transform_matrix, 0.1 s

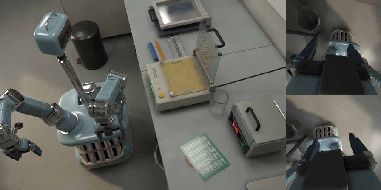R 425 -203 854, 0 0 -100, 0 -100 0, 94. L 424 203 882, 0 0 -100, 0 -100 0, 94. Camera 915 353 1830, -58 2 -81, 18 98 -10
right matrix: 1.000 0.000 -0.001 0.425 0.000 -1.000 0.000 -0.203 -0.001 0.000 -1.000 0.854; gripper: 0.094
left matrix: 1.000 0.000 -0.002 0.424 0.000 -1.000 0.000 0.203 -0.002 0.000 -1.000 0.882; gripper: 0.094

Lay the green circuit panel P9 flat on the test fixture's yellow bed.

right matrix: 1.000 0.000 -0.001 0.424 0.000 -1.000 0.000 -0.203 -0.001 0.000 -1.000 0.880
left matrix: 1.000 0.000 -0.001 0.425 0.000 -1.000 0.000 0.202 -0.001 0.000 -1.000 0.909
